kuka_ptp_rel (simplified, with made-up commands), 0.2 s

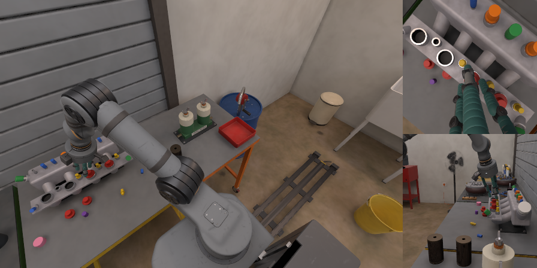R joints -11 -14 43 100 31 21 -95, 638 291 1004, 24 32 -92, 97 -16 20, 37. Torso joints 880. Base. Camera 2 121 1710, 52 -40 -76, -61 -79 0

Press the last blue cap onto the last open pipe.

PTP_REL {A1 -1.45, A2 2.14, A3 -5.13, A4 6.45, A5 -5.18, A6 0.02, A7 5.72}
